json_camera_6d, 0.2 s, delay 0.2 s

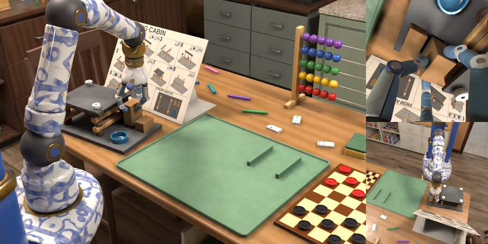R -154 -54 1656, -1 86 52, -82 -30 49, 39, tips 0 -6 145, 34 19 146, -34 17 146. Base. Camera 840, -4 -87 -48
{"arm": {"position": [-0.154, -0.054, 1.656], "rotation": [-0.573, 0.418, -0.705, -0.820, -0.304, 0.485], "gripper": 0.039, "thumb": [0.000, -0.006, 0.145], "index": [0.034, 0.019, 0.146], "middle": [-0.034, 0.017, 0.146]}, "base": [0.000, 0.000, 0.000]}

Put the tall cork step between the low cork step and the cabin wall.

{"arm": {"position": [-0.154, -0.046, 1.662], "rotation": [-0.564, 0.416, -0.713, -0.825, -0.306, 0.474], "gripper": 0.025, "thumb": [0.000, -0.004, 0.144], "index": [0.026, 0.016, 0.145], "middle": [-0.026, 0.015, 0.144]}, "base": [0.000, 0.000, 0.000]}
